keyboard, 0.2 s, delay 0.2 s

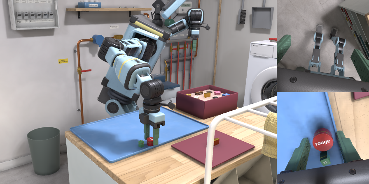R 51 507 1042, 0 100 0, 54 0 -84, 49. L 368 264 1900, 0 100 0, -15 0 -99, 110. Base. Camera 535, 0 29 96, 100 0 0

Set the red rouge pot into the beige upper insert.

R> x21
